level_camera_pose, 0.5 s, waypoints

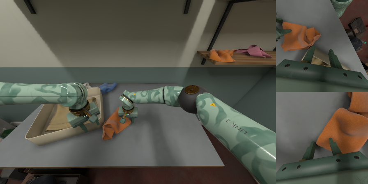R -62 539 343, -5 100 1, -100 -5 3, 46. L -228 419 239, 0 100 -1, -75 0 -66, 46. Base. Head 0 40. Camera 556, 0 64 77, 100 0 0
R485635336495600501400495503046 L443605310500600499425500434046 B500500500 E500500

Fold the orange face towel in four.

R485636336495600501400495503046 L443605310501600500425501434046
